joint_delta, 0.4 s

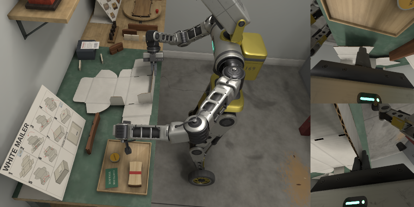R joints 36 24 -36 108 70 -101 148, 390 -52 107, -10 49 -86, -99 1 12, 3. L joints 82 61 -100 70 128 -72 87, 485 336 88, 0 -56 -83, 100 0 0, 0. Torso joints 473. Base. Camera 352 977 1082, 1 -64 -77, -100 -6 4

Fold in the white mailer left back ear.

R509496505494512491505502 L468502464527523567476500 T499 B500500500
